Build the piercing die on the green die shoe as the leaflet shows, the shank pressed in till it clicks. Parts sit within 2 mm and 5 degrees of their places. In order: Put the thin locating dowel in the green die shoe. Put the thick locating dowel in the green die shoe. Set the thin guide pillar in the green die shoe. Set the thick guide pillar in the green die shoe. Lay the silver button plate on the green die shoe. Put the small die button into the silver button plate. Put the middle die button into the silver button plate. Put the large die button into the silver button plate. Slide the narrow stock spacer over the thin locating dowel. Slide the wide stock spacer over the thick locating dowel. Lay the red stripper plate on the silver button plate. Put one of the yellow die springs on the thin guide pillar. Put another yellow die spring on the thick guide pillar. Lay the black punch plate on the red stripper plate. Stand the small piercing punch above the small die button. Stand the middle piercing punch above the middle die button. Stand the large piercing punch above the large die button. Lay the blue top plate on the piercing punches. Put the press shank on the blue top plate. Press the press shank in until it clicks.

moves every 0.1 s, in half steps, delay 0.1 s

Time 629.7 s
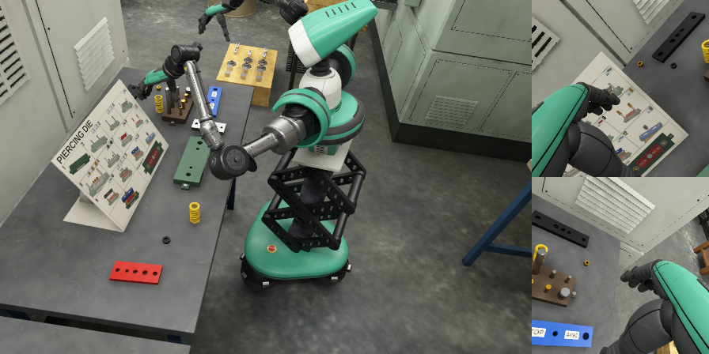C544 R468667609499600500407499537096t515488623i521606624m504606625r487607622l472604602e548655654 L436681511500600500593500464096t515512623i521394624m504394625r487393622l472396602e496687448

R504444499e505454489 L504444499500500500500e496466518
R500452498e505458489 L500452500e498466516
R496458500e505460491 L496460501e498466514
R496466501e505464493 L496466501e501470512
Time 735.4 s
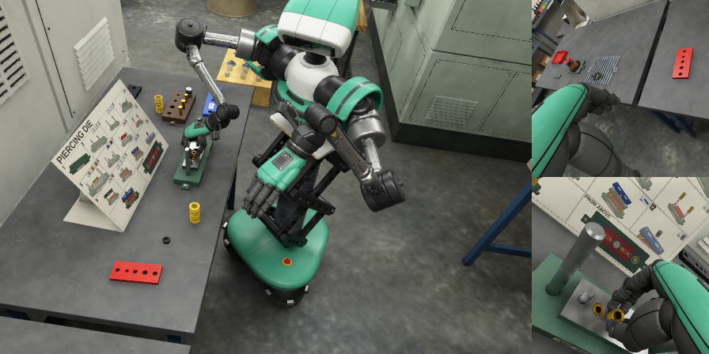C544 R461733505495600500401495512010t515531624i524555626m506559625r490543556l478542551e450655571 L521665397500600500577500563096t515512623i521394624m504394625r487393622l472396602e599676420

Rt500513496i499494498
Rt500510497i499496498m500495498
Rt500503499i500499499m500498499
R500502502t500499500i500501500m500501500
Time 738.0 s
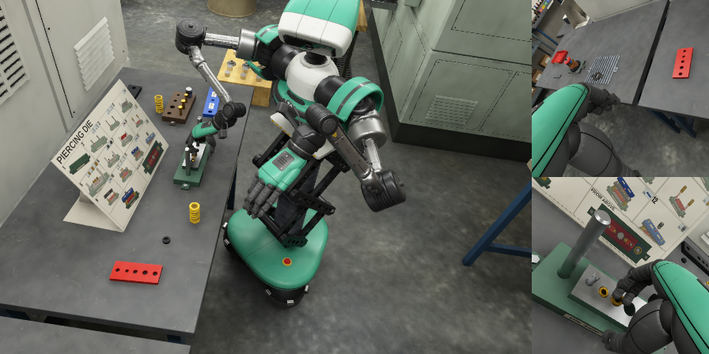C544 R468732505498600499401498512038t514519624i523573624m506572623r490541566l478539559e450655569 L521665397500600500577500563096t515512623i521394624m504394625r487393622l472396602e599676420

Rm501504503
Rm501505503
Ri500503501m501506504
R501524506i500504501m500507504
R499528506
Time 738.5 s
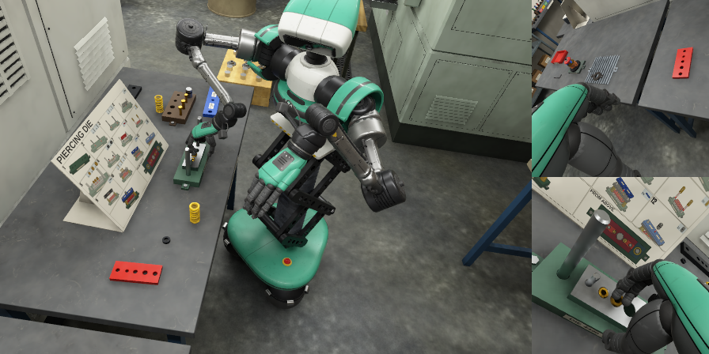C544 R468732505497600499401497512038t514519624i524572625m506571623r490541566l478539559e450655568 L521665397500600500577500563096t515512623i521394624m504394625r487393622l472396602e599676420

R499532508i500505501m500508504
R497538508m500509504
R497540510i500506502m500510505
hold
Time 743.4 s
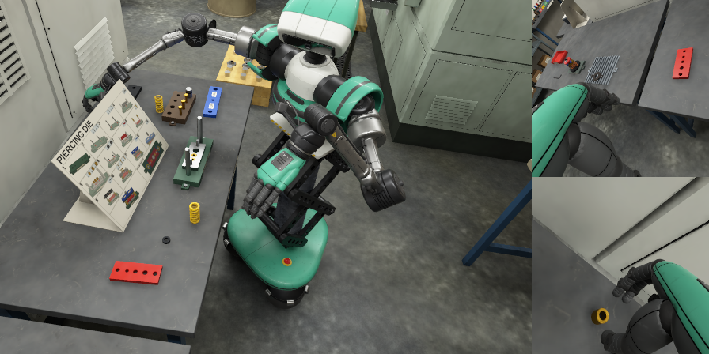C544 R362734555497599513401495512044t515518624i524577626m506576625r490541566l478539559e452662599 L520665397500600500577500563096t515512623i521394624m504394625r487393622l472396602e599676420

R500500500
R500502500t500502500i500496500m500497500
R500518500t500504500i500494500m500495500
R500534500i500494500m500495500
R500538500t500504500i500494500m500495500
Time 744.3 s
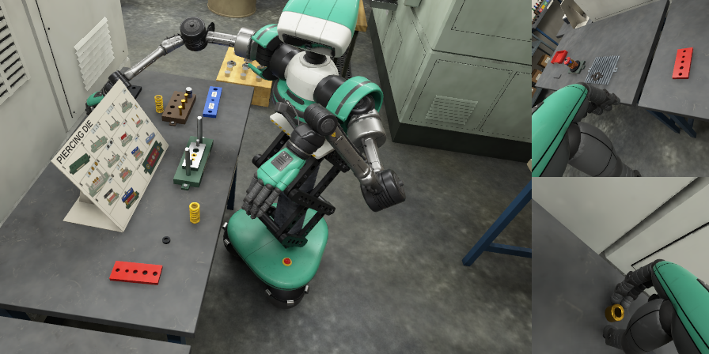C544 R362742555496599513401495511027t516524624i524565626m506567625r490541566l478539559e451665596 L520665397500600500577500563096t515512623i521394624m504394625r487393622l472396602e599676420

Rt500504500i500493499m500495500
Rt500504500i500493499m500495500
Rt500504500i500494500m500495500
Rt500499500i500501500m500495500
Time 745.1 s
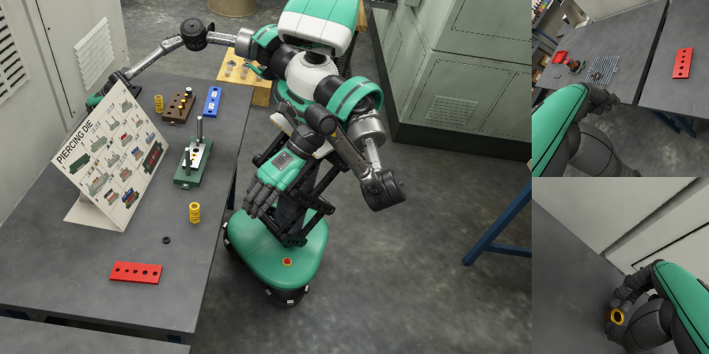C544 R362742555496599513401495511015t515529624i524557625m506560625r490541565l479539559e451665596 L520665397500600500577500563096t515512623i521394624m504394625r487393622l472396602e599676420

Rt500509498i499495499m500494498r500500497
R502496502t500509498r500500497l500500498
R502478502l500500498
R500458500t500511497r500500497l500500498
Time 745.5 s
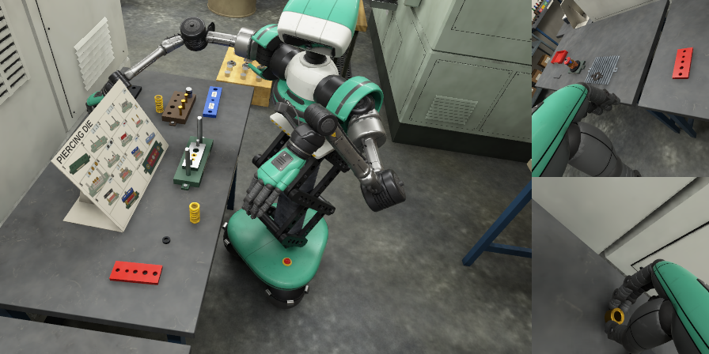C544 R362741555496599513401495511014t515529624i523557625m507560625r490541561l479540555e451665597 L520665397500600500577500563096t515512623i521394624m504394625r487393622l472396602e599676420

R502442500500502500500m499494497l500501498
R506434501r500501497l500501498
R512430501500502500500i499495498r500501497l500501498e506472519
R518432500500504500500t501512497l500501498
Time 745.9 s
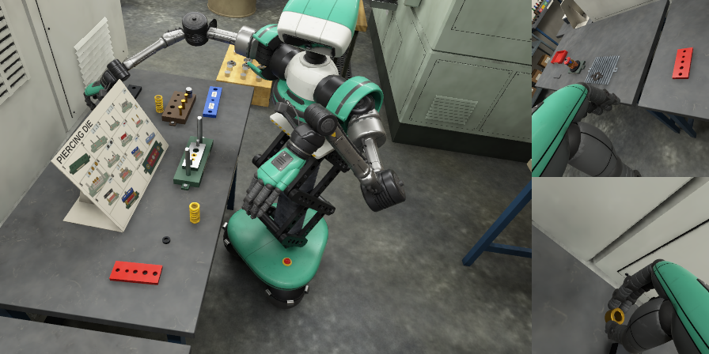C544 R363729555496599513401495513014t515529624i523556625m506560625r490541559l478541553e452662600 L520665397500600500577500563096t515512623i521394624m504394625r487393622l472396602e599676420

R524434501500506500500r500501498l500501498
R530436502500506500500t501514496i499495498m500493497
R538444499500506500500r500501499
R547452496500506498500r500501499
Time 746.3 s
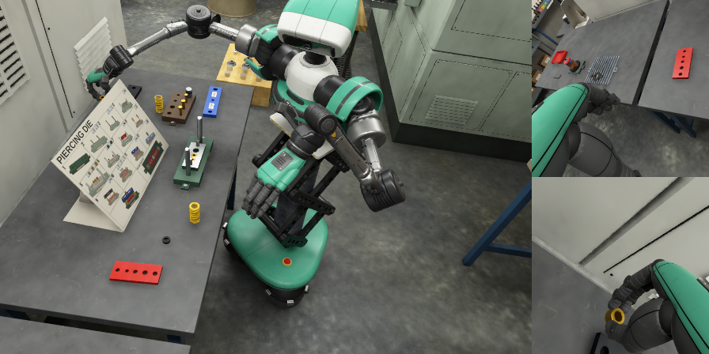C544 R369715555496599513402494517013t515530624i523556625m506560625r490542556l478542551e454657605 L520665397500600500577500563096t515512623i521394624m504394625r487393622l472396602e599676420

R556462491500506498500
R560470485500506500500
R562476483
R565482482502504498500
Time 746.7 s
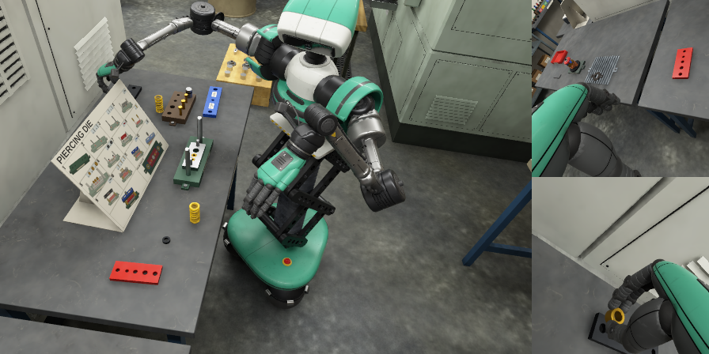C544 R381708553497599512402494521013t515530624i523556625m506560625r490543556l478542551e457655610 L520665397500600500577500563096t515512623i521394624m504394625r487393622l472396602e599676420

R565488480502504498500
R565490478500504498500
R565492478
R565496478500502498500e502492500
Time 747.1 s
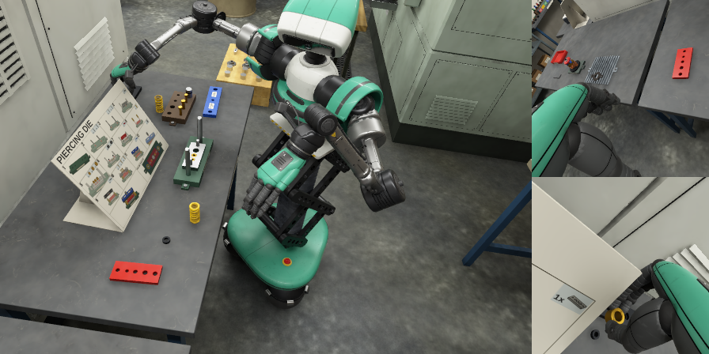C544 R395705548497599513403494523013t515530624i523556625m506560625r490543556l478542551e458655613 L520665397500600500577500563096t515512623i521394624m504394625r487393622l472396602e599676420

R565498478e500492498
R565500476500504500500e497494492
R566504474e496492487
R564506474500504498500
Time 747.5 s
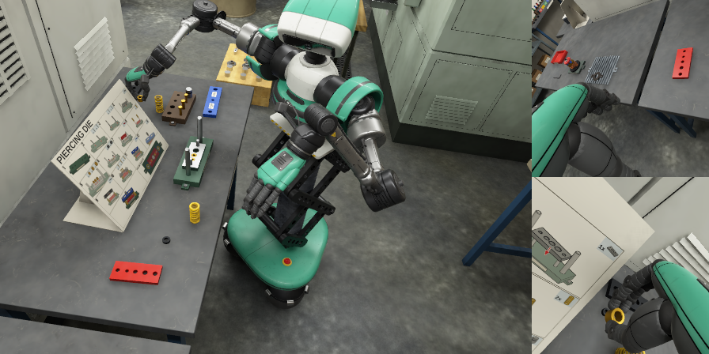C544 R409705543497599513403494525013t515530624i523556625m506560625r490543556l478542551e458654613 L521665397500600500577500563096t515512623i521394624m504394625r487393622l472396602e599676420

R562508471502504498500
R562510471
R562512469500502498500
R560512469500504498500
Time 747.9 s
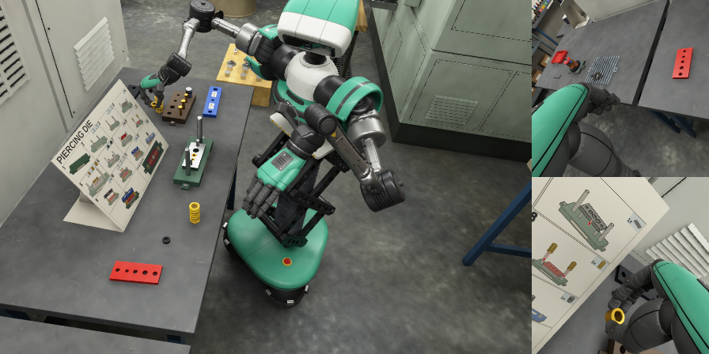C544 R422707536498599513404494527013t515530624i523556625m506560625r490543556l478542551e456652608 L520665397500600500577500563096t515512623i521394624m504394625r487393622l472396602e599676420

R558514469500504500500
R558518469500504500500
R556520467500504500500
R556522467500504498500
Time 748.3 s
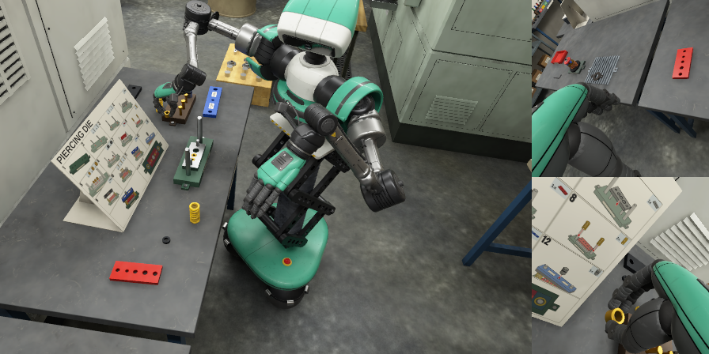C544 R435710529498599513405494530013t515530624i523556625m506560625r490543556l478542551e454651600 L520665397500600500577500563096t515512623i521394624m504394625r487393622l472396602e599676420

R554522466500504498500t500513496e490488446
R554524466500504500500e495474439
R554524466500504500500e498476435
R554528466500504500500e503476430
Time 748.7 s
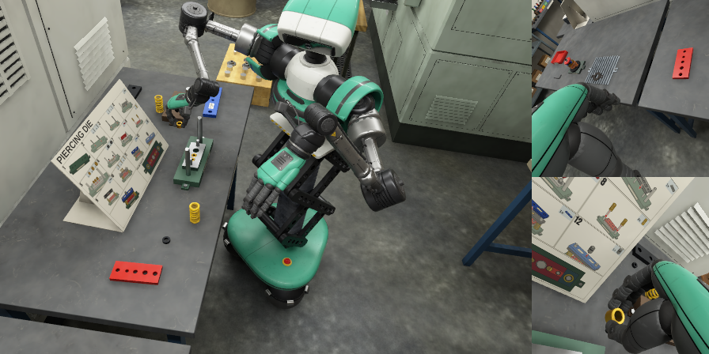C544 R447715521498599513406494533013t515530624i523556625m506560625r490543556l478542551e451648588 L520665397500600500577500563096t515512623i521394624m504394625r487393622l472396602e599676420

R552528468500504500500e505484430
R550530470500504500500e502500438
R546538471500504498500e506498436
R539544475e510494439
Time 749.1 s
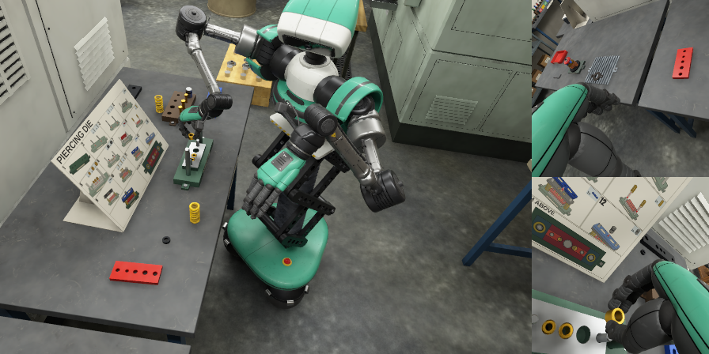C544 R458722514499599513407494536013t515530624i523556625m506560625r490543556l478542551e452646573 L520665397500600500577500563096t515512623i521394624m504394625r487393622l472396602e599676420

R524540485498502500500
R509532495
R500520500
hold
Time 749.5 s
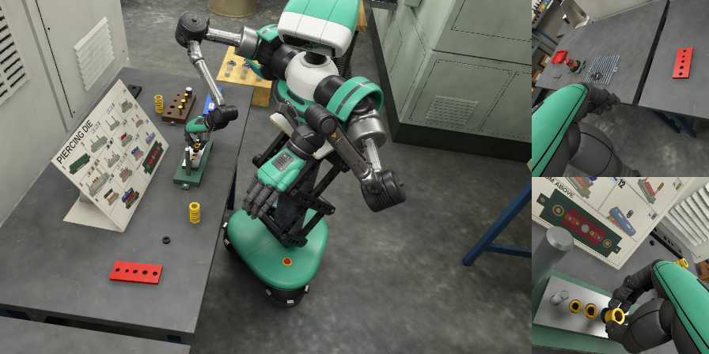C544 R462730511499599513407494537013t515530624i523556625m506560625r490543556l478542551e453647564 L521665397500600500577500563096t515512623i521394624m504394625r487393622l472396602e599676420

hold
hold
hold
hold
R496500501498500500500
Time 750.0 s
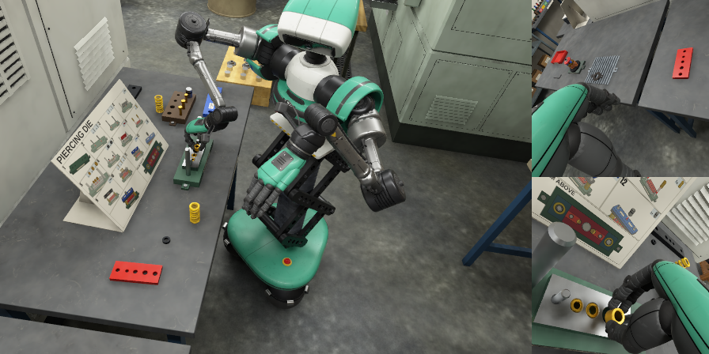C544 R462731511499599513407495537013t515530624i523556625m506560625r490543556l478542551e453647564 L521665397500600500577500563096t515512623i521394624m504394625r487393622l472396602e599676420

R492500503496500501500
R494502503
R498504502
R500506500
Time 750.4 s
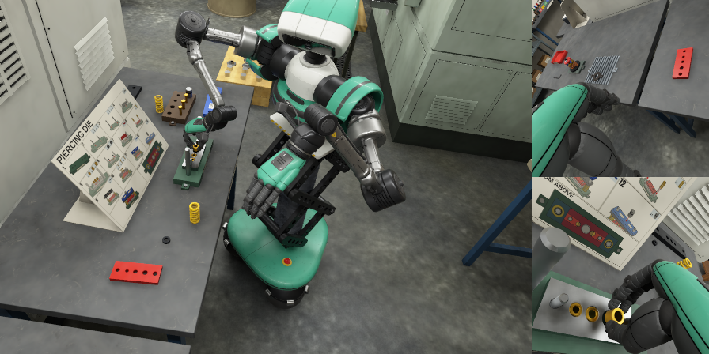C544 R461731512499599511407495537013t515530624i523556625m506560625r490543556l478542551e452647565 L520665397500600500577500563096t515512623i521394624m504394625r487393622l472396602e599676420

R500508500
R500508500
R500508500
hold
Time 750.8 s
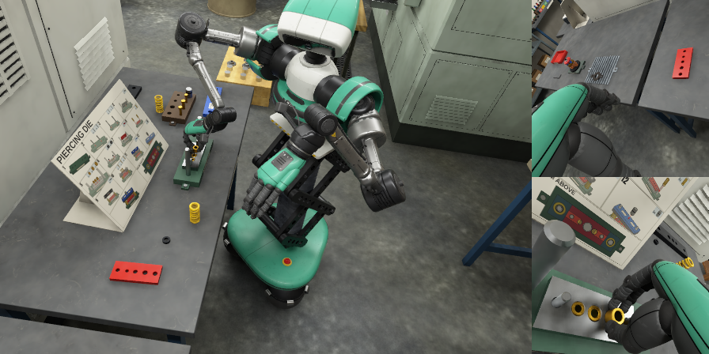C544 R461733512499599511407495537013t515530624i523556625m506560625r490543556l478542551e452648564 L520665397500600500577500563096t515512623i521394624m504394625r487393622l472396602e599676420

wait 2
Rt500506498i500498499m500496498
Rt501500500i500501500m500499500
R500500502t500499500m500501500
R500498500t500499500i500502500m500502500
R502486500t500498500i500502500m500502500
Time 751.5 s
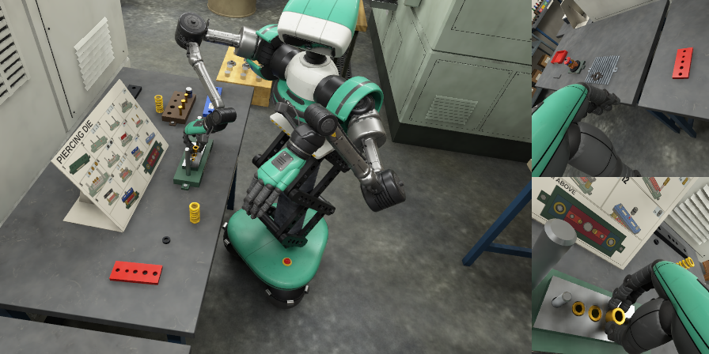C544 R461733512499599511407495537016t515528624i524557625m506561625r490543556l478542551e452648564 L521665397500600500577500563096t515512623i521394624m504394625r487393622l472396602e599676420

R502472500498500500500t500498500i500503500m500503500
R510460499496500500500t500492500i500512500m500509500r500499504l500499503
R521458496492500499500t500491500i500515500m500511500r500499503
R531478494486500498500t500494500r500498507l501498506
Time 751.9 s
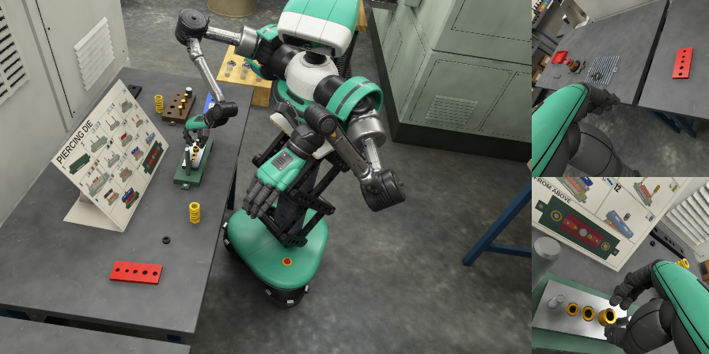C544 R462727511499600509407496537027t515524624i524565625m506568625r490542557l478541552e452646566 L520665397500600500577500563096t515512623i521394624m504394625r487393622l472396602e599676420

R537502492484500498500r500499504l500499503
R527518495490500499500i500502501
R510520497r500500502l500500502
R502514500
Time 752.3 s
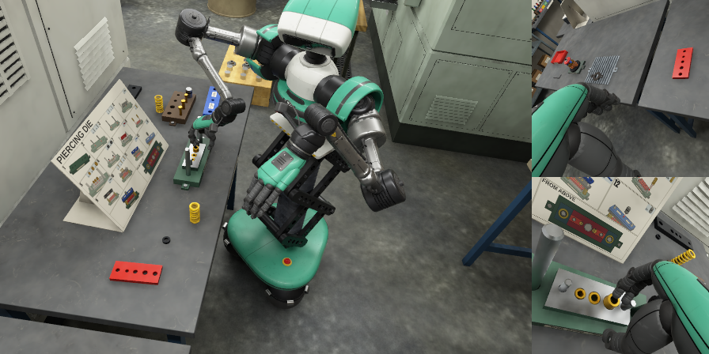C544 R468727509500600500407500538039t515519624i524574625m506574625r490541562l478540556e452646566 L521665397500600500577500563096t515512623i521394624m504394625r487393622l472396602e599676420

Rr500500502
Rr500500502l501500501
R500500500
Rr500500502l500500501
R498500502l500499501
R496502503
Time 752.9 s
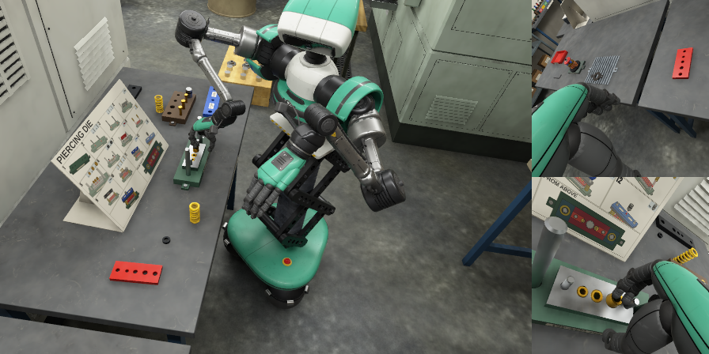C544 R468729509500600500407500538039t515519624i524574626m506574625r490541565l479540558e452647566 L521665397500600500577500563096t515512623i521394624m504394625r487393622l472396602e599676420

R498508504
R500514502
R500516502
R502520502
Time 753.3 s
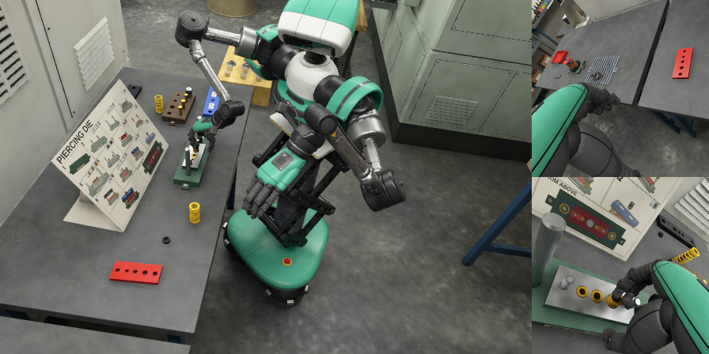C544 R468730510500600500407500537039t515519624i524574626m506574625r490541566l479539559e452647566 L521665397500600500577500563096t515512623i521394624m504394625r487393622l472396602e599676420

R502522502i500501500
R501526504m500502501
R500522504
Ri500503500m500504502
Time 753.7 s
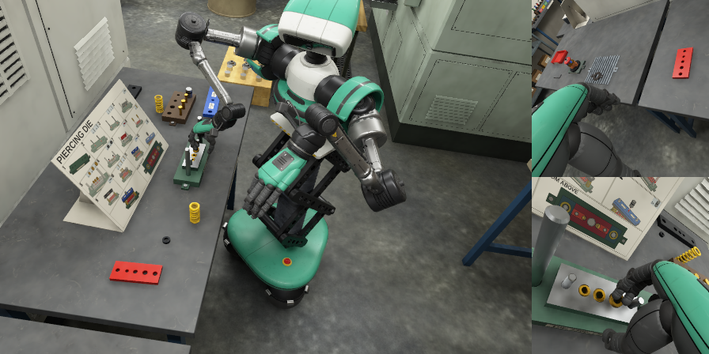C544 R468732510498600500407498537037t515519624i524572625m506572624r490541566l479539559e452648565 L521665397500600500577500563096t515512623i521394624m504394625r487393622l472396602e599676420

Ri500504501m500504503
Rm500505503
Ri500504501
Ri500505501m500506503
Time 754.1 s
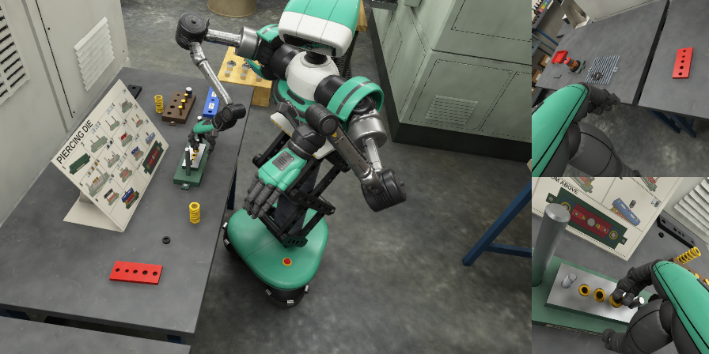C544 R468732510498600500407498537038t515519624i523573625m506572624r490541566l479539559e452648564 L521665397500600500577500563096t515512623i521394624m504394625r487393622l472396602e599676420

R500520504
R499524506m500506503
R497528506m501506503
R497530506i501504501m501506503
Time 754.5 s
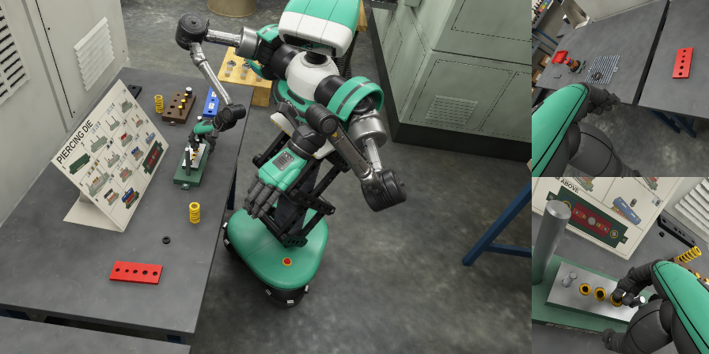C544 R468733510498600500407498537039t515519624i523574625m506573625r490541566l479539559e452649564 L521665397500600500577500563096t515512623i521394624m504394625r487393622l472396602e599676420

R497528506i501504501
Rm501507503
hold
hold
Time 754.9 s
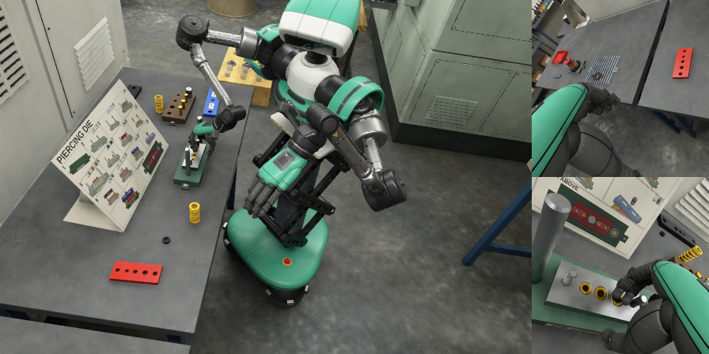C544 R468734510497600500407497537039t515519624i524574625m507573625r490541566l479539559e452649564 L521665397500600500577500563096t515512623i521394624m504394625r487393622l472396602e599676420

R498510504m500508503
R498492504i500505501
R496468503i500504501
R498448502i499499500m500503501
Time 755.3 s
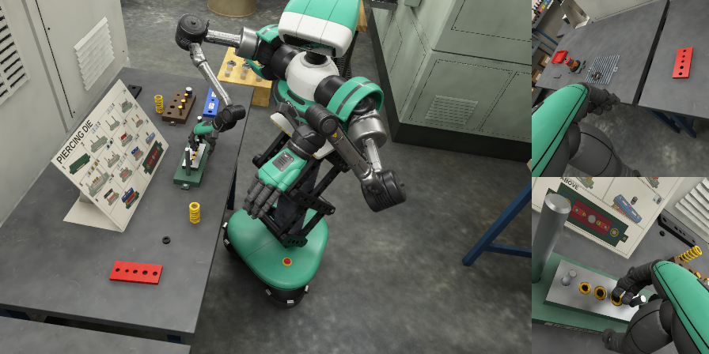C544 R468732511499600501407499537044t515519624i524578626m507579627r490541566l479539559e452648566 L520665397500600500577500563096t515512623i521394624m504394625r487393622l472396602e599676420

R502450502i500497499m500496498
R504466500i500496500m500494498
R502484498i500498500
Ri500499500
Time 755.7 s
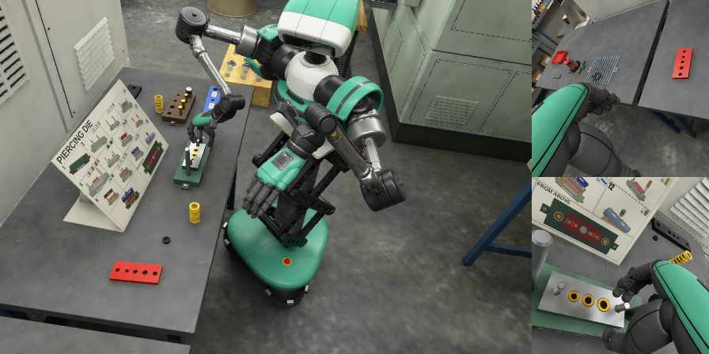C544 R468724511500600500407500537042t515519624i524575625m507577626r490541566l479539559e452645569 L521665397500600500577500563096t515512623i521394624m504394625r487393622l472396602e599676420

hold
hold
R500500502
Rt500496501i499505501m499495498e502492500
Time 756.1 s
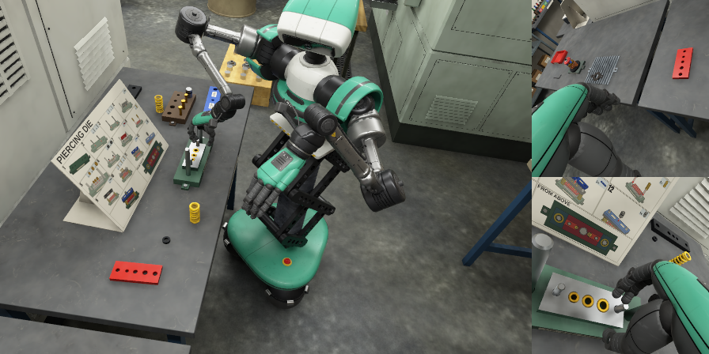C544 R468723511500600500407500538040t515519624i524574625m507575626r490541566l479539559e452645569 L520665397500600500577500563096t515512623i521394624m504394625r487393622l472396602e599676420

Rt500487502i497515502m498482487
Rt500476501i495525500m499470467
Rt500474498i494525497m500475458
Rt501481497i494516496m501488464
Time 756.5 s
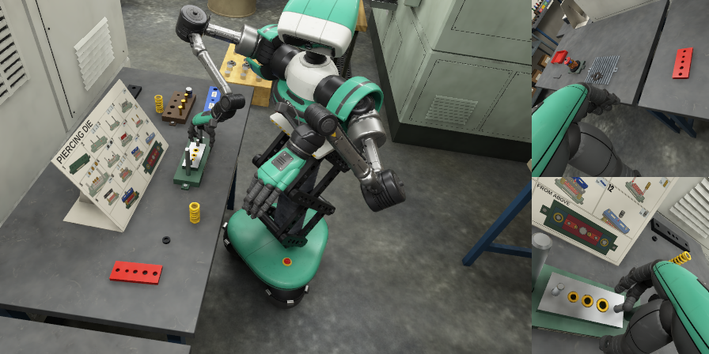C544 R468723511500600500407500538050t515507626i521589627m505556612r490541566l479539559e453644569 L521665397500600500577500563096t515512623i521394624m504394625r487393622l472396602e599676420

Rm501498480
hold
Rm500500497
hold
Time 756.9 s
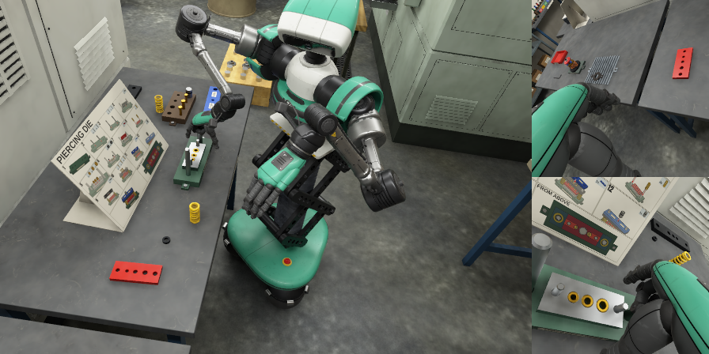C544 R468723511500600500407500537071t516488623i515605624m506544575r490541566l479539559e453644569 L521665397500600500577500563096t515512623i521394624m504394625r487393622l472396602e599676420

hold
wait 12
R498480504500502500500t500507501i500491502
R491460507500508500500t500513501i500485502
R474460519500518500500t500515500i500483496
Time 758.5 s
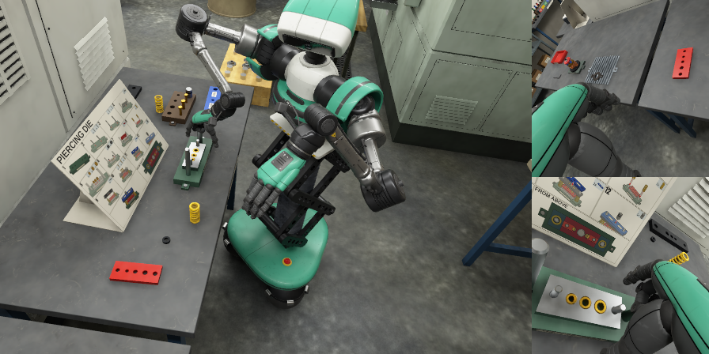C544 R467720511500600500408500539065t516492624i515601625m506544574r490541566l479539559e453643570 L520665397500600500577500563096t515512623i521394624m504394625r487393622l472396602e599676420

R458472531500528500500t499513495i499487491
R449482536500534500500t499512488i500489484
R449488538500536500500t500512484i501490487
R449490536500536500500t501509487i502490492
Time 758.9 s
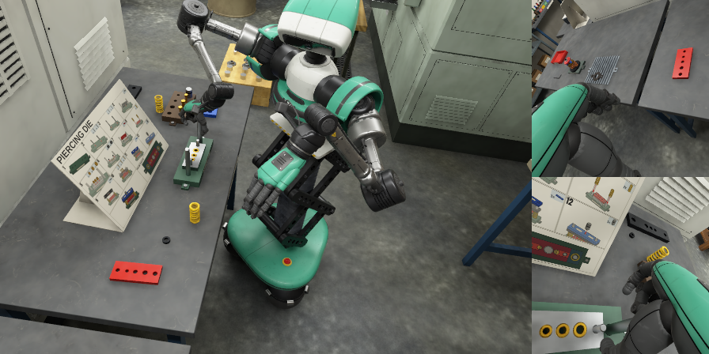C544 R458715518500600500418500557037t515510617i515581613m506544574r490541566l479539559e453642578 L520665397500600500577500563096t515512623i521394624m504394625r487393622l472396602e599676420

R449490536500536500500t502511492i501497497
R451490536500536500500t500503497i500497499
R451490538502536500500t500504499i500497499
R449490538502536500500
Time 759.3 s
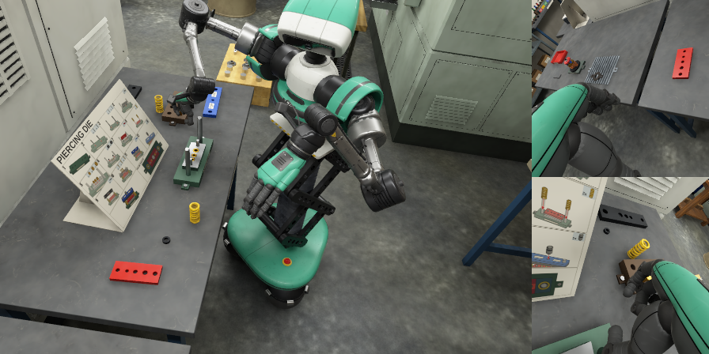C544 R447713526501600499436501577024t517520606i516574608m506544574r490541566l479539559e452644586 L521665397500600500577500563096t515512623i521394624m504394625r487393622l472396602e599676420

R449490536500534502500t501512497i502487495m500500498r500500498l500500498e503502523
R451490534500534502500t500502500i500499500m501500500r500499500l501500500e503500523
R451490536500536500500t501507498i501492498m500500499r500500499l500500499e503502523
R449490536500536500500t500496502i499505503m500500501r500500501l500500501
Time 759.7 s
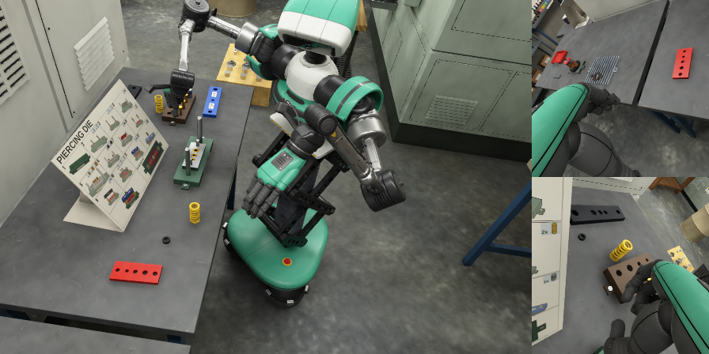C544 R437711534500600500459501591014t517526605i518567606m506544573r490540566l479539559e453645592 L520665397500600500577500563096t515512623i521394624m504394625r487393622l472396602e599676420

R449490536502534500500t500497501l500500501
R449490536502534500500
R451490536500536502500
R451490536500536502500i500501500
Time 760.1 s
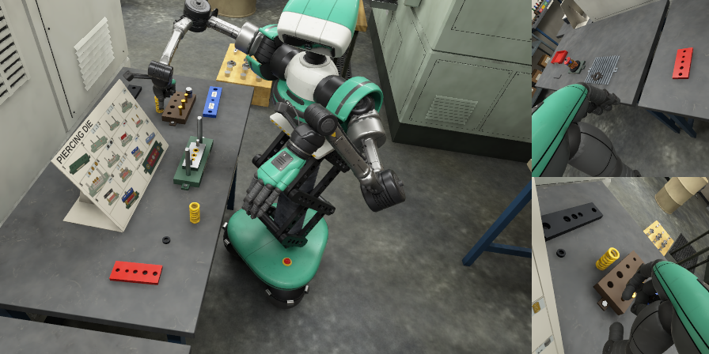C544 R426709542501600500484500599018t517523606i517570608m506544574r490540566l479539559e453646595 L520665397500600500577500563096t515512623i521394624m504394625r487393622l472396602e599676420

R449488536500534500500e502496502
R449488536500534500500e502490498
R449488536500536502500e501488492
R451492536502536502500e501490490
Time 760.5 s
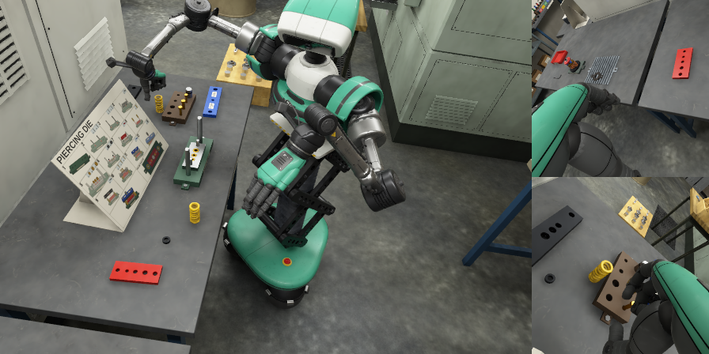C544 R415706551501600499511500599019t517523606i517571608m506544574r490540566l479539560e454646596 L520665397500600500577500563096t515512623i521394624m504394625r487393622l472396602e599676420

R449492536500534500500e498492484
R449496536500534500500e496500483
R449500536500534500500e496502479
R451512536500536500500
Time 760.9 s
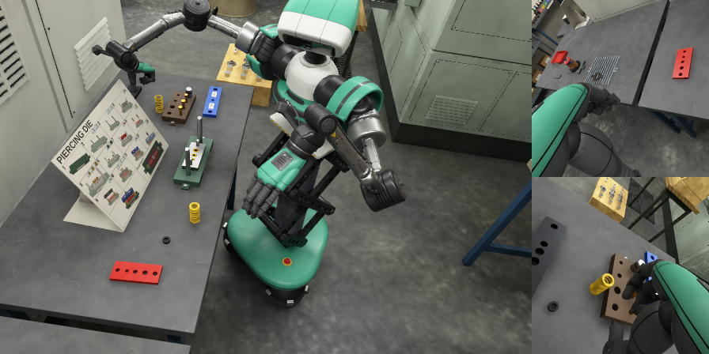C544 R404705559501600500537500593019t517523606i517571608m506544574r490540566l479539560e453644593 L520665397500600500577500563096t515512623i521394624m504394625r487393622l472396602e599676420

R451524534500534502500
R458554529502528502500
R469578520502522502500
R482596512500512500500
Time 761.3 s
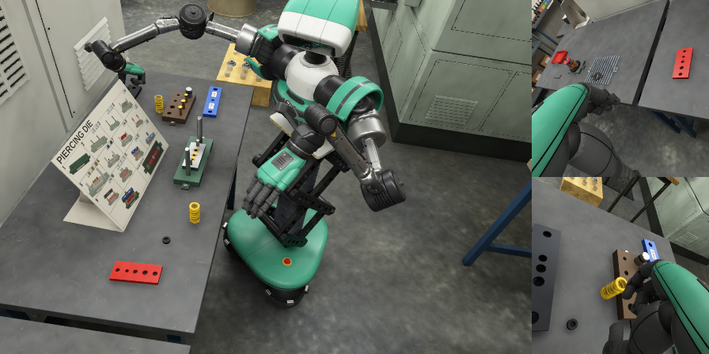C544 R394716566500600500559500581019t517523606i517571608m506544574r490540566l479539560e450652585 L520665397500600500577500563096t515512623i521394624m504394625r487393622l472396602e599676420

R496602503
R500598500
R500586498
R500564500
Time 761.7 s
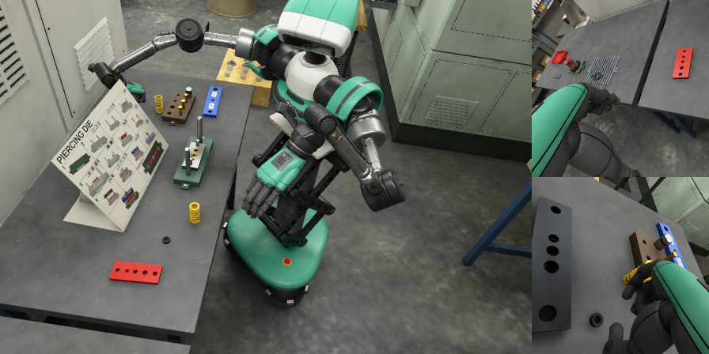C544 R393735567501600500560500580019t517523606i517571608m506544574r490540566l479539560e449660582 L520665397500600500577500563096t515512623i521394624m504394625r487393622l472396602e599676420

R500542500
R500520500
hold
hold
